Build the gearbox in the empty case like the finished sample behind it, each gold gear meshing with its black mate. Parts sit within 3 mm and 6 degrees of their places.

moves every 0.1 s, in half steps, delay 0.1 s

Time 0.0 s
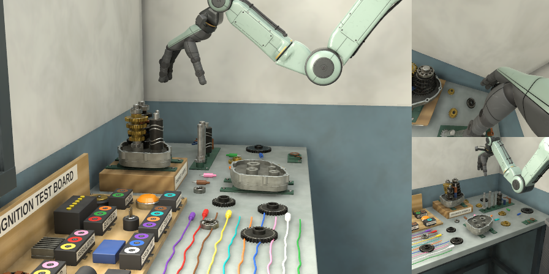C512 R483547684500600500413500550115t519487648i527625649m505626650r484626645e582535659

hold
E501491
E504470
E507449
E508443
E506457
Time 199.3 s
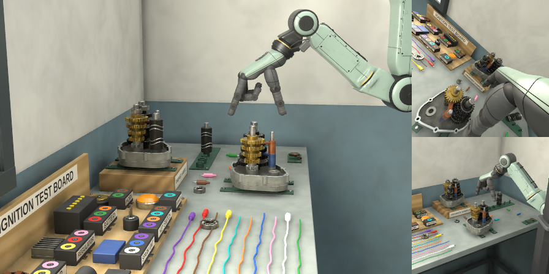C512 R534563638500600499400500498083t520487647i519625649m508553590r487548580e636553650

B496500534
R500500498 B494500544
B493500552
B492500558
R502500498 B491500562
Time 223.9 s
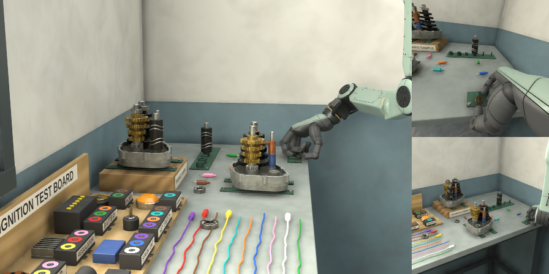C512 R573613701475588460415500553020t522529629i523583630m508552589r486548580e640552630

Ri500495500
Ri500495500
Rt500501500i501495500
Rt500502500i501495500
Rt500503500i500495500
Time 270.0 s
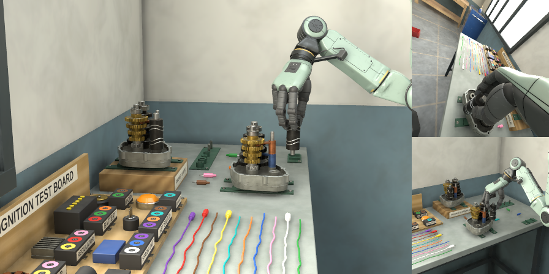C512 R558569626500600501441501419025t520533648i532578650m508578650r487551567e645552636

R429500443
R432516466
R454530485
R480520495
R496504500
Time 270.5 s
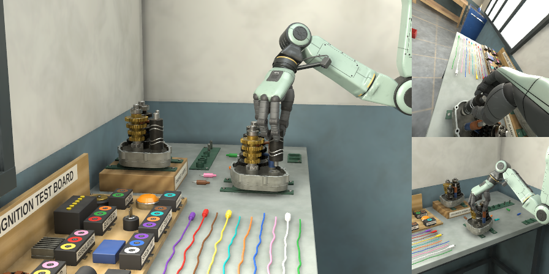C512 R545574615500600501441501419025t520533648i532578650m508578650r487551567e637553638

hold
hold
hold
hold
R499500502499500502500
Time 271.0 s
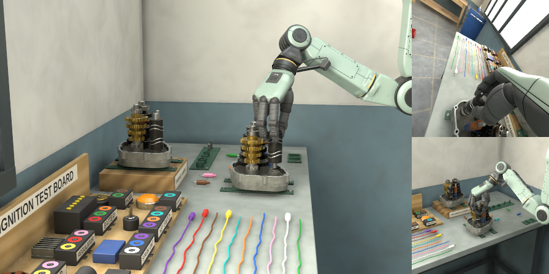C512 R545575615500600500441500419025t520533648i532578650m508578650r487551567e637553638

R498506504498500504500
R499510502
R500508500
R500508500
R500508500
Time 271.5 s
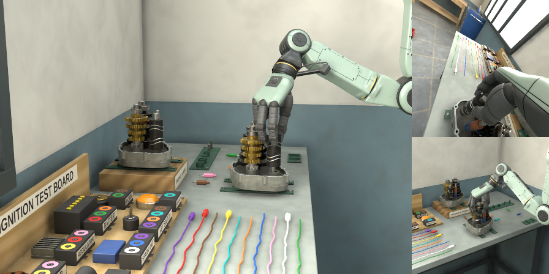C512 R544577615498600500441498419025t520533648i532578650m508578650r487551567e638553637

hold
R500500500
hold
hold
R501504498
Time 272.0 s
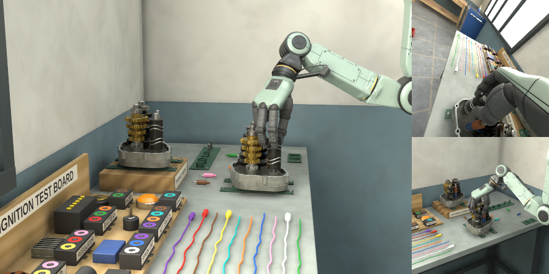C512 R544579616498600500441499419025t520533648i532578650m508578650r487551567e639553637

R503512499
R502510501
R500500500
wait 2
R500500500t505537485i496480493m499481491r500501500
Rt502513497i498493498m500493498
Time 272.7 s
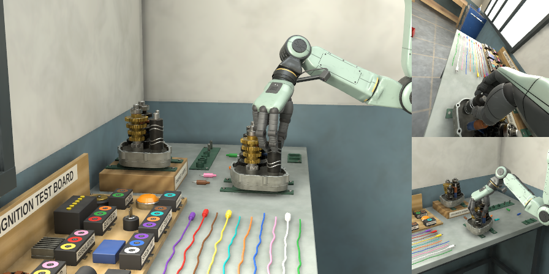C512 R544581615498600500441499419025t520533648i532578650m508578650r487551567e640553637

Rt500499500i500501500m500501500r500499500
Rr500499500
Ri500501500m500501500
Rt500500499
Rt500498500i500502500m500502500
Rt500496500i500505500m500505500r500499504
Ri499505499m500505499r500499506
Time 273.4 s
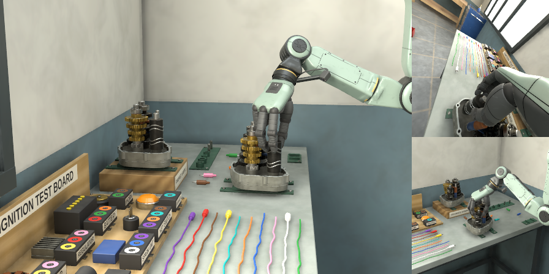C512 R544581615498600500441498419032t520530648i532581650m508581650r487551567e640553637

Rt500499501i499502500m500502500r500499506
Rt500501500i499499500m500499500r500499507
Rr500499506
Rr500499505
R500496500t499498500i500502500m500502500
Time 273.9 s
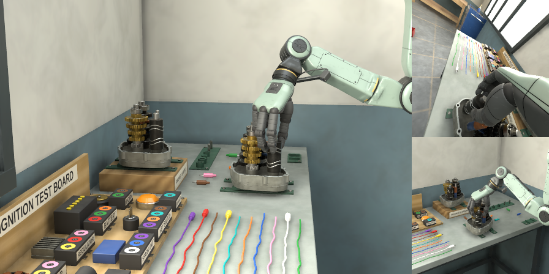C512 R544581615498600500441498419036t520528649i531583650m508584650r487548577e640553637

R500480500t499495500i500506500m500506500r500500501
R500456500t499491500i500509500m500509500
R500430500t500490500i500510500m500510500
R502410501
R512404499
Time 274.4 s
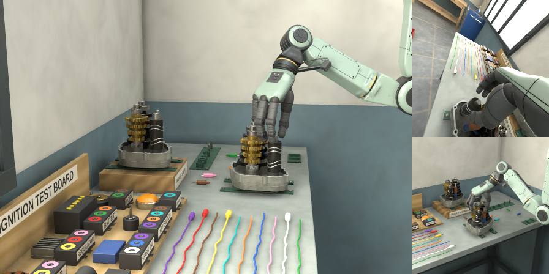C512 R544572615498600500441498419052t519521648i531592650m508592650r487548579e637553638

R523410497
R537438495
R545466494
R530488496
R512498499
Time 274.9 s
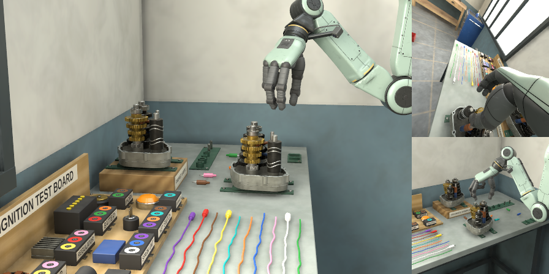C512 R552553615497600500441498419059t519517648i531595650m508596650r487548579e631552638

hold
hold
hold
hold
hold
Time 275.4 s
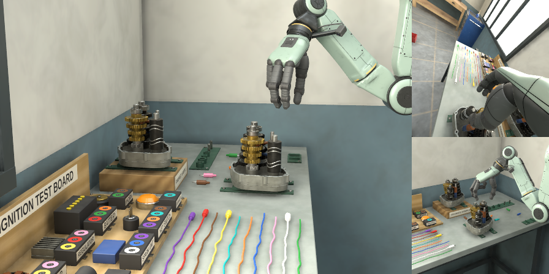C512 R553552614498600500441499419059t520517648i531595650m508596650r487548579e632552638

hold
R500500500
hold
hold
hold
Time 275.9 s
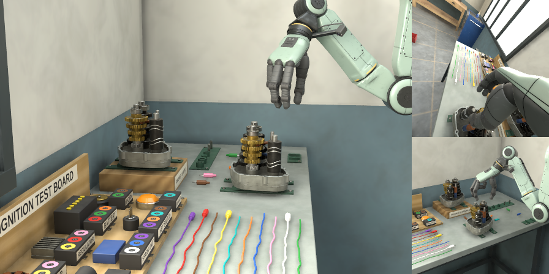C512 R553552614498600500441499419059t520517648i531595650m508596650r487548579e632552638

hold
hold
hold
hold
hold
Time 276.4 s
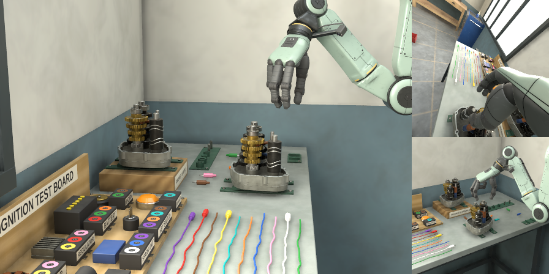C512 R553552614498600500441499419059t520517648i531595650m508596650r487548579e632552638

hold
hold
hold
hold
hold
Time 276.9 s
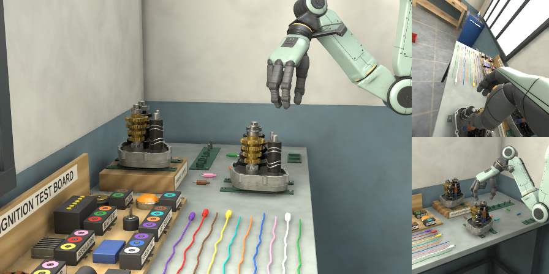C512 R553552614498600500441499419059t520517648i531595650m508596650r487548579e632552638

done
